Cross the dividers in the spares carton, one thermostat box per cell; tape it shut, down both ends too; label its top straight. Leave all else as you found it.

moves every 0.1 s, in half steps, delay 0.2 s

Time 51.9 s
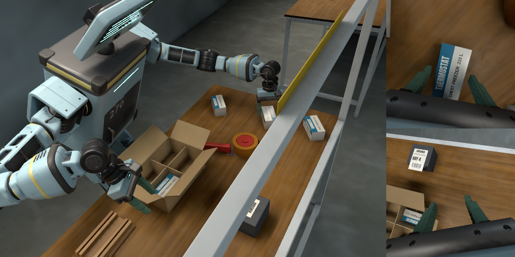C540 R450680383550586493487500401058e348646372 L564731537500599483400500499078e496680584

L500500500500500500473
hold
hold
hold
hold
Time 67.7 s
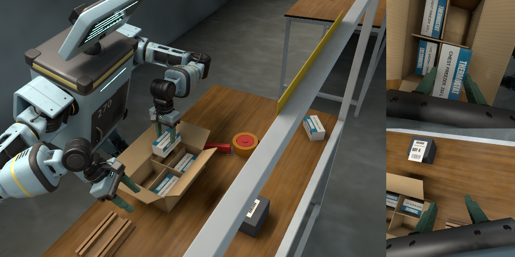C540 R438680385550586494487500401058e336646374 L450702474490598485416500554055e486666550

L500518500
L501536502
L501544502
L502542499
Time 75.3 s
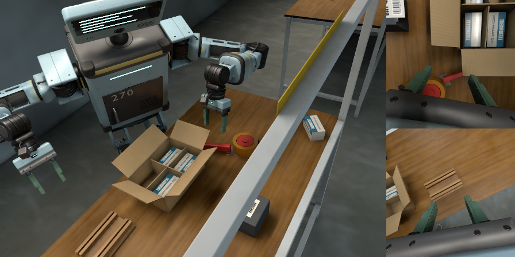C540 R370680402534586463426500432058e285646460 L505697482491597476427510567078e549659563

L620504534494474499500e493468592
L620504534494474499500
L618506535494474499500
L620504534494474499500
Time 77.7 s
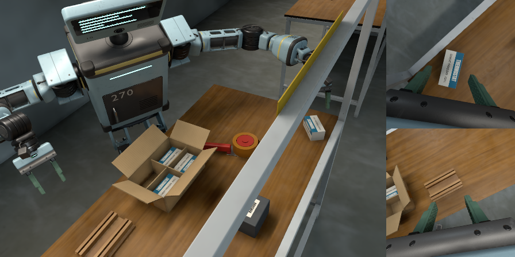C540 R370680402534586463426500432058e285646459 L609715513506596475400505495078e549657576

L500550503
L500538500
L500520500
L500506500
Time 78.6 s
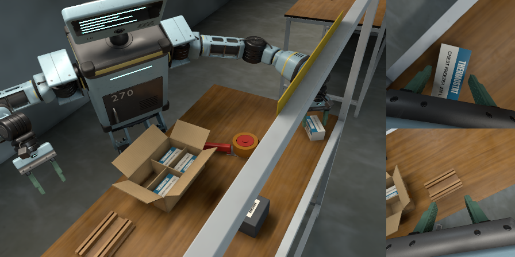C540 R370680402534586463426500432058e285646460 L608731513501598482400500496078e549663570

hold
hold
hold
hold
hold
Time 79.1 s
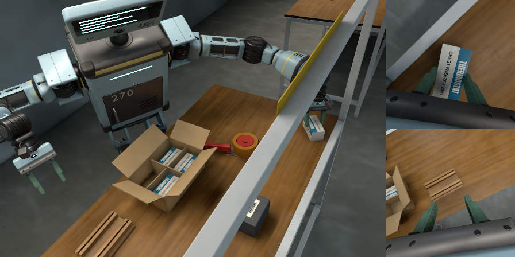C540 R370680402534586463426500432058e285646460 L608731513501598482400500496055e549663570

L500466500
L500428500
L500396500
L496380498
L482376493500502500500
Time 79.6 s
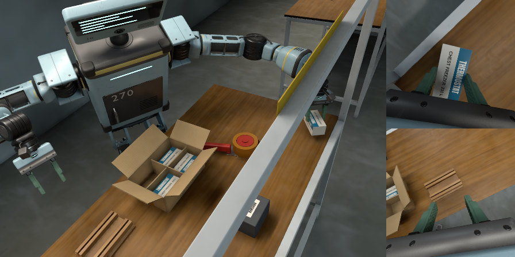C540 R370680402534586463426500432058e285646459 L608717512501598482400500496055e549658572

L461384485500506500500
L428414475501508502500
L399444462501510502500
L386474457500512500500
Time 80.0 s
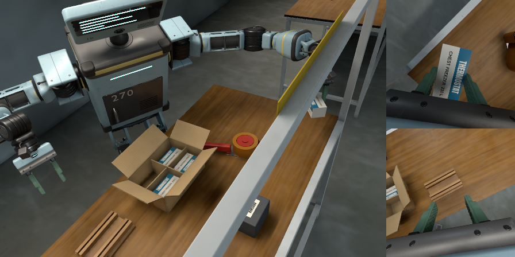C540 R370680402534586463426500432058e285646459 L599693509501598482400500499055e549651577

L377494456498512501500
L373502454500512503500
L375502453500512503500e501498492
L375504453500512503500e502502480
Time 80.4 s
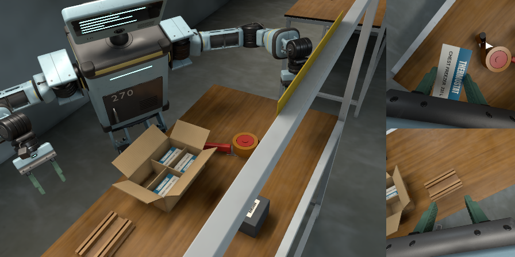C540 R370680402534586463426500432058e285646459 L573689500499598483400501508055e549651580

L375502453500512503500e504506466
L373504454501514502500e506510455
L376500454500512500500
L376500454498512501500
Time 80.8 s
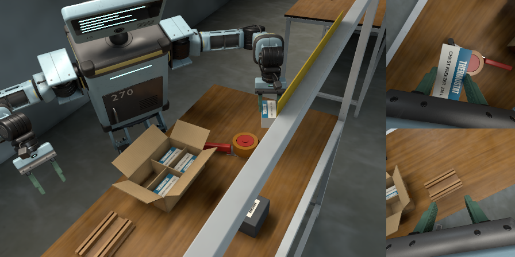C540 R370680402534586463426500432058e285646460 L546690489497599483402500517055e550652574

L376500454498512501500
L376500454501512502500
L377500456501512502500e489510405
L377500456500512500500e480506396
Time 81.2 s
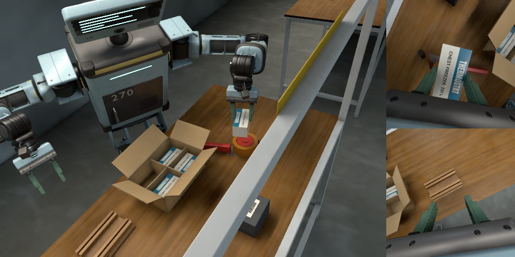C540 R370680402534586463426500432058e285646460 L519690479496598483403500526055e550656557

L376500454500514500500e472508392
L376500454498514501500
L377500456498512501500
L377500456500512500500
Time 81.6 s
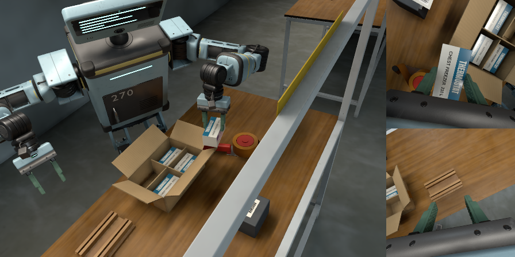C540 R370680402534586463426500432058e285646459 L491690469494599484407500536055e544657533

L377500456500512500500
L377500456498512501500
L377498456498512501500
L377498456500512500500
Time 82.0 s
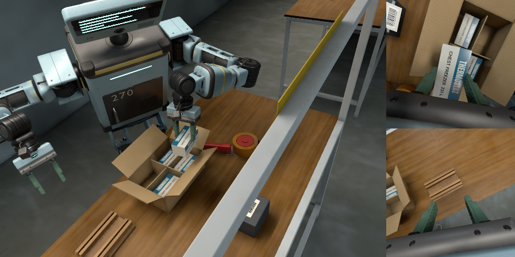C540 R370680402534586463426500432058e285646459 L464690458493599485410500544055e529658509

L380502456500512500500
L391518461498510501500
L413538469498508501500
L451552482498506501500
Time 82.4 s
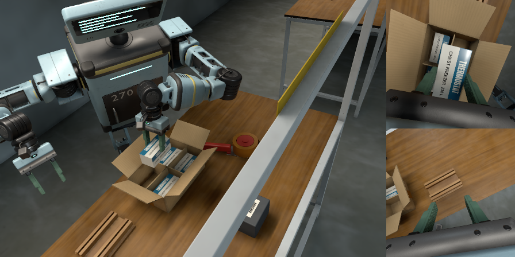C540 R370680402534586463426500432058e285646459 L438692449492599485414500551055e509657492

L485556494
L502538499
L503512500
hold
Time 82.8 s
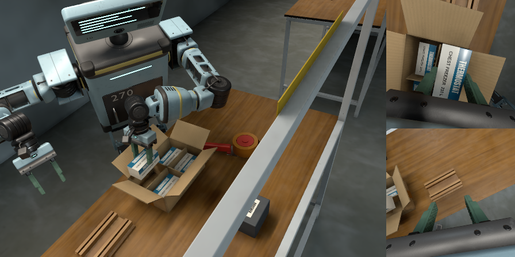C540 R370680402534586463426500432058e285646460 L432702446491598485416500554055e503662490

hold
L501522502
L500544503
L501554502
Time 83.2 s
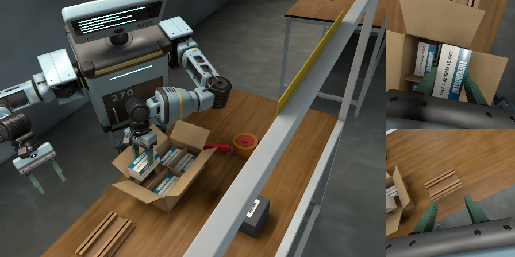C540 R370680402534586463426500432058e285646460 L432704446491598485416500554055e504663491

L501556502
L500550500
L500542500
L500532500
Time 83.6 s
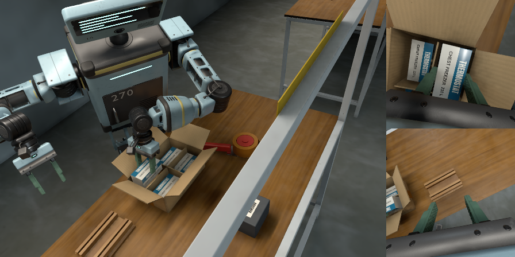C540 R370680402534586463426500432058e285646460 L432716447491598485416500554055e504670493

L500524500
L505518496
L506516495
L506522498
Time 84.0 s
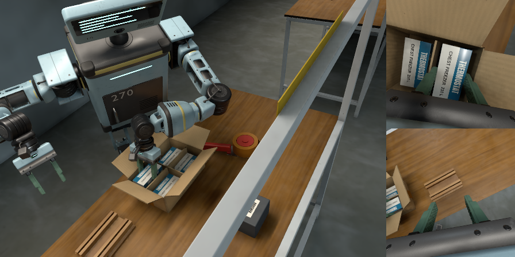C540 R370680402534586463426500432058e285646460 L432722446491598485416500554055e504673494

L503526500
L502518499
hold
hold
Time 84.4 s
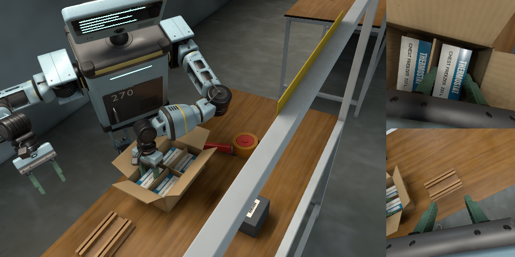C540 R370680402534586463426500432058e285646460 L433727446491598485415500553055e504675495

L498500501500500500510
L498500501500500500503
hold
hold
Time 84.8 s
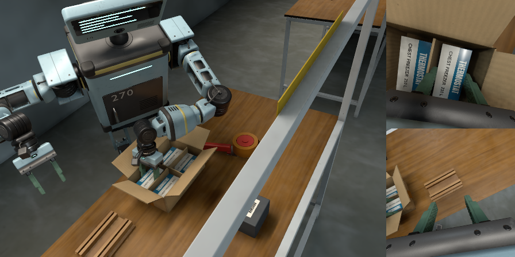C540 R370680402534586463426500432058e285646460 L433727446491598485415500553057e504675494

hold
hold
L500476500
L500448500
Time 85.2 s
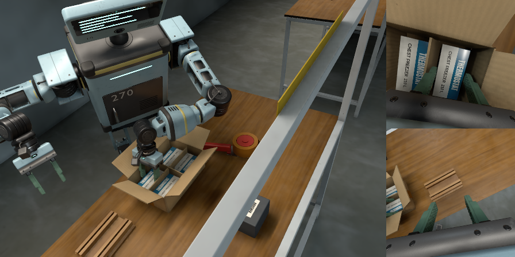C540 R370680402534586463426500432058e285646460 L433727446491598485415500553058e504675494

L499424498
L500410500
L500404500
L500410500
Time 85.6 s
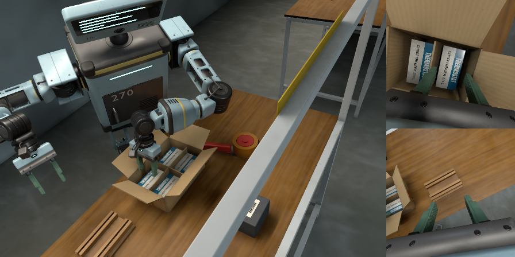C540 R370680402534586463426500432058e285646460 L433711446491598485415500553058e504667492

L500430500
L500454500
L500476500
hold
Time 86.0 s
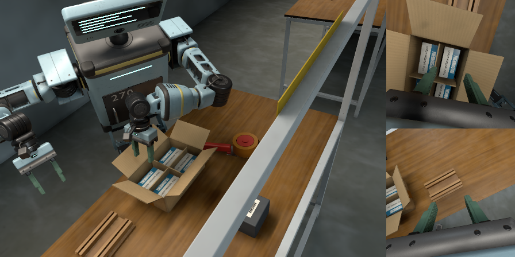C540 R370680402534586463426500432058e285646460 L433696446491598485416500554058e504659490

hold
hold
R500492500 L500494500e501486502
R500474500499500498500e500484503 L500476500e499464506
R500454500496500498500e498472504 L502456499497500500500e497444512
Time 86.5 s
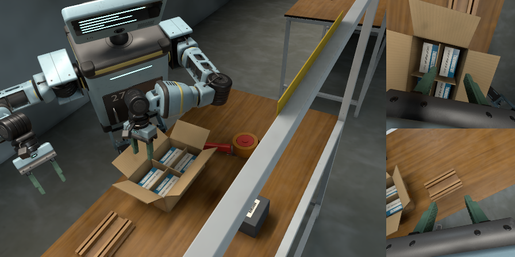C540 R370680402534586463426500432058e285646460 L433695446491598485416500554058e504657490

R498446501e501470502 L502444499e493434518
R498444501e504476499 L500444500499500498500e490432520
R500450500500500500500e509482498 L500452500e489436521
R502466499e510490497 L500466500e490446526
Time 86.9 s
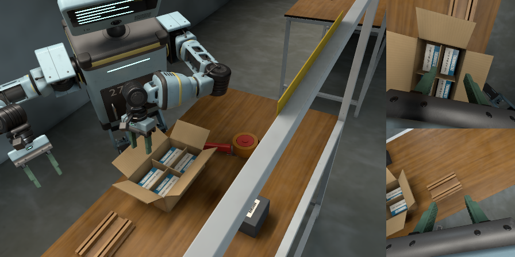C540 R370669402535585461426499432058e286640460 L433684446491598483416502553058e503643493

R502488499504500502500e513498500 L500486500504500502500e489460529
R502506499e512506499 L500506500e492484519
R500510497 Le499500506
R500510500501500502500 L501510502501500502500
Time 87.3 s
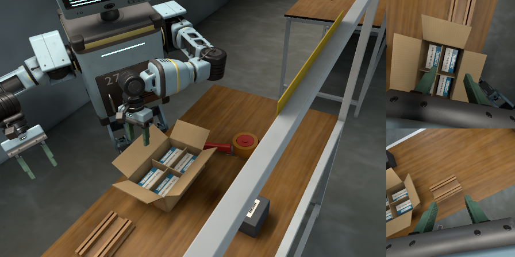C540 R370662402535586462427500432058e288639460 L433677446491598484415501553058e500634499

L500492500
hold
hold
B496504500
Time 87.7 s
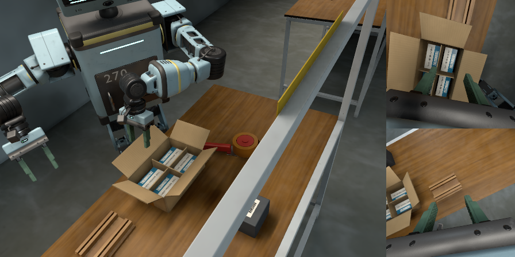C540 R370664402534586463426500432058e288640460 L433679446490598485416500553058e501635498

B489511500
B481518500
B475524500
B470529500
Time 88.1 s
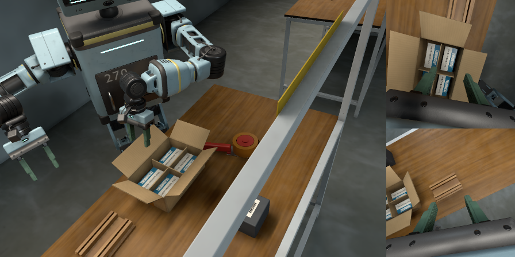C540 R371665405534587463426500432058e290640465 L434679449491598486416500554058e502635504

B467532500
B466532500
B467531500
B469530500
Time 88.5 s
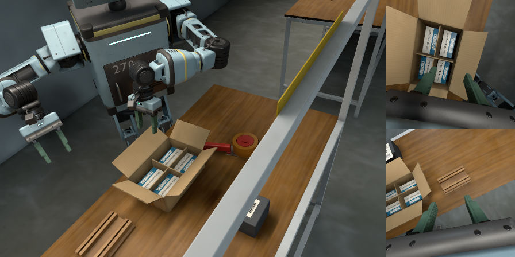C540 R377664424534586463426500432058e295640484 L439679468490598485416500554058e508635523

B473526500
B479521500
B485515500
R498502494 B492508500
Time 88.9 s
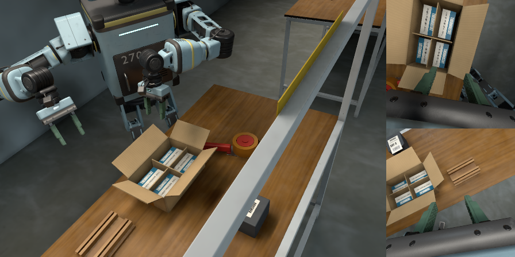C540 R382664442534586463426500432058e300640501 L445678486490598485416500553058e513635539

hold
hold
hold
hold
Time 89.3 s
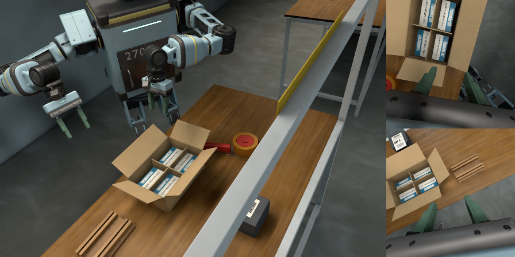C540 R383664446534586463426500432058e301640503 L446678490490598485416500553058e514635542

hold
hold
hold
hold
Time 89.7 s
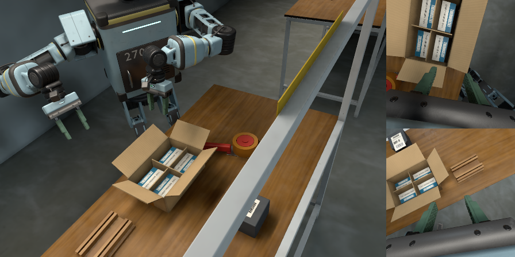C540 R383664446534586463426500432058e301640503 L446678490490598485416500553058e513635542

R520518487501496502500 L523510507495500504500
R544540471502492503500 L549522515488500507500
R565558457505486506500 L574536521483500511500
R576566448505484506500 L588540525480500513500
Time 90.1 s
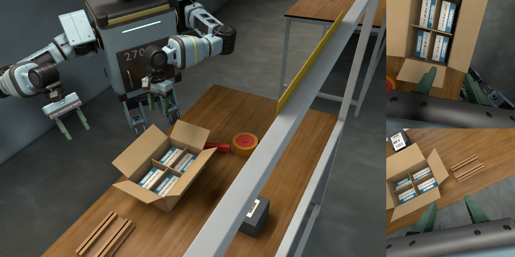C540 R386667444534587464428500431058e306645499 L449680491489598482415500553058e520637546

R581572447505484506500 L595544530478500514500
R578572447505484506500 L592542530478500514500
R578572447505484506500 L590540529480500513500
R574568448503484508500 L586538527481500515500
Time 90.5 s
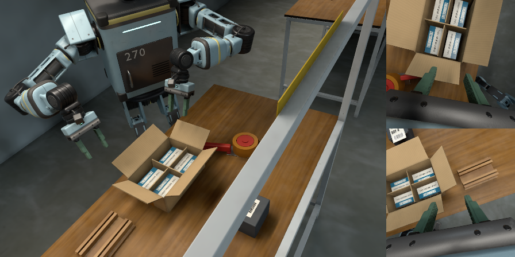C540 R403682433534590473437500422058e326657488 L468689497480592467415500553058e541647567

R559556459502488506500 L570532522484500512500
R539538472502492503500 L547520514489500506500
R518520484 L522510508494500502500
hold
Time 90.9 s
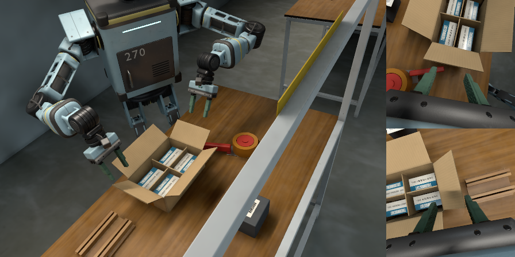C540 R417696424532593480446500416058e343661483 L485696502472585455415500553058e550652587

hold
hold
R500500500500500500540 L495544494500500500460
R500500500500500500540 L487584487500500500460
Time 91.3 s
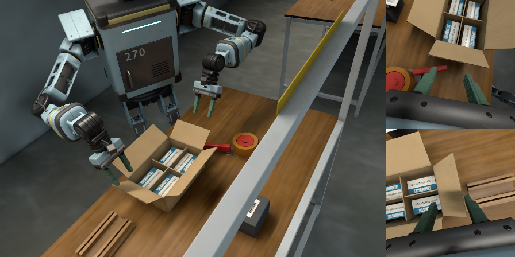C540 R419697422532593480446500416058e344661483 L486697503471584454415500553058e551652589

R500500500500500500540 L476580473501500502460e475536471
R502506499500500500537 L471548459500500500461
R500544497 L473500458
R501582502 L475462461
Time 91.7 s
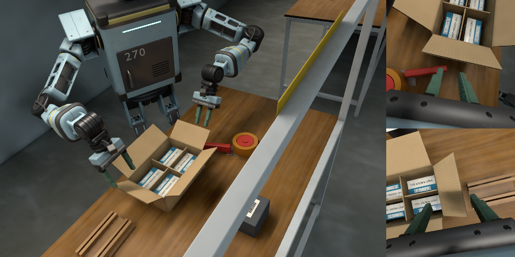C540 R419697422532593480446500416095e344662483 L483711498470584454415500553018e546659583

R511574517 L473448455
R520542532 L468456452
R525494539 L465470449
R524458537 L464482447
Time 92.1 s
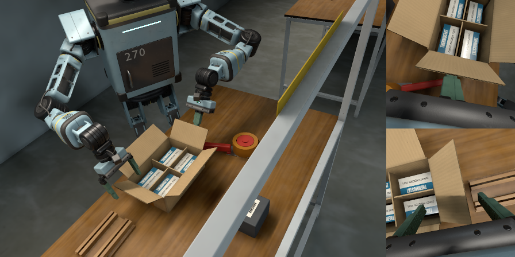C540 R420711425532593480446500416110e345667486 L477705489471584454416500554000e541657572

R529452544 L466500450
R532460551 L471516456
R538472559500500500500 L480536468
R541486562 L486550478
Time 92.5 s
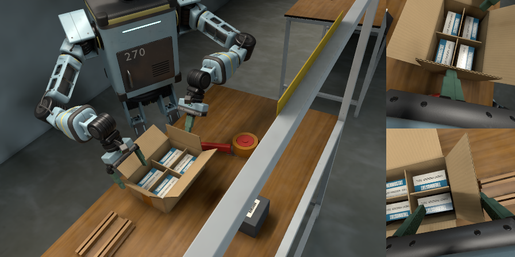C540 R426704434532593480446500416110e345666485 L470702477471584454415500553000e533657562

R542506564 L491558485
R542524561 L491556489
R537542555 L496538495
R531554547
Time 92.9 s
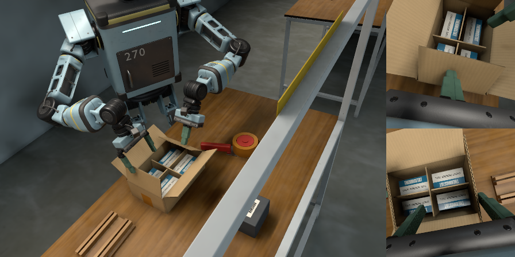C540 R434702446531593479446499416110e347668486 L467710473470584454416500554000e529661560

R526562540
R523560533 L504508505
R513538517
R505516506
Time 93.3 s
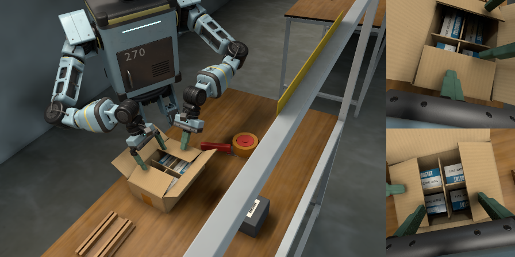C540 R441714457531593479446499416110e351676490 L466714472471583453416500554000e527663560

hold
hold
L512468496
L526438488
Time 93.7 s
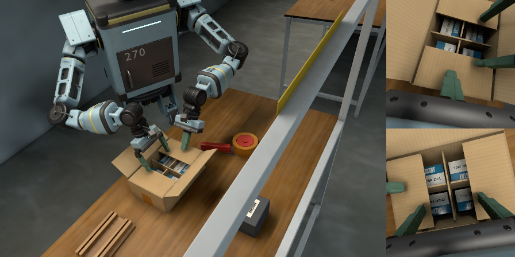C540 R442717459531593479446499416110e351677490 L466715472471584454415500553000e527663560

R500504500 L546432472
L564442458
L576452448
L581464445
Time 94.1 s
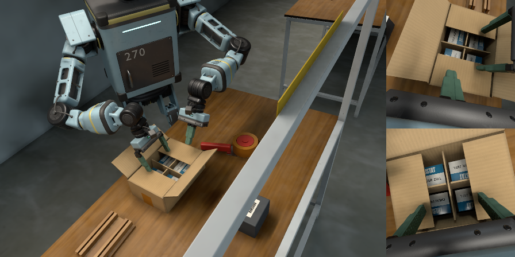C540 R442717459531593479446499416110e351677490 L476702467471584454415500553000e530656559

L584478442
L583490443
L573508451500500500500
L559528462
